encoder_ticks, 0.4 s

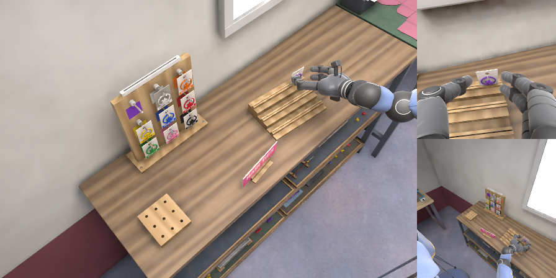R joints -23 53 -15 113 27 -39 151, 638 -573 123, 84 -29 -46, -41 -90 -17, 59, tips 0 -41 177, 15 40 178, -15 40 178. Torso joints 913. Base. Camera 340 300 1069, 37 -41 -83, -79 -61 -5
1785,2655,1872,3339,2350,1609,3764,59,0,-41,177,15,40,178,-15,40,178,913,0,0,2048

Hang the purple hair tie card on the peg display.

1825,2646,1862,3299,2317,1619,3781,60,0,-42,177,15,40,178,-15,40,178,912,0,0,2048
